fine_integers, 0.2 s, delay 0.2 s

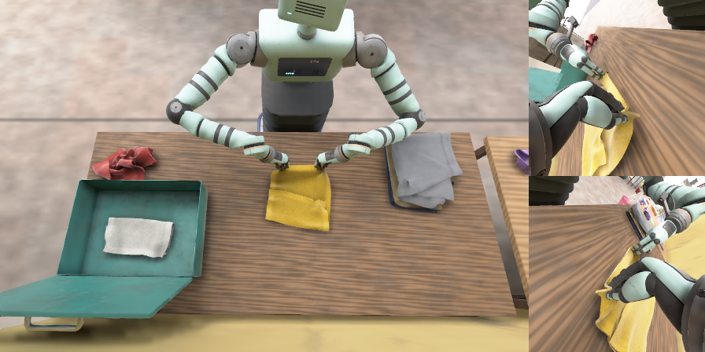R 439 -82 62, 15 0 -99, -4 100 -1, 1, tips 12 32 106, 18 46 106, 3 45 107. L 439 88 64, 15 0 -99, 0 100 0, 0, tips 12 -33 104, 18 -44 105, 4 -44 106. Base. Camera 854 -129 1135, -33 -1 -94, -1 100 -1
43946,-8187,6198,-552,29939,-95,87,1162,3226,10555,1783,4620,10604,294,4526,10725,43855,8799,6388,41,29960,-43,0,1230,-3330,10421,1783,-4395,10484,406,-4434,10623,0,0,0

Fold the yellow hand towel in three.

44719,-8287,9099,-572,29772,-109,0,1791,7049,8376,1584,2192,9233,507,2834,9781,44618,8908,9281,51,29797,90,0,1750,-6601,8466,1564,-2318,9306,430,-2911,9777,4,25,1
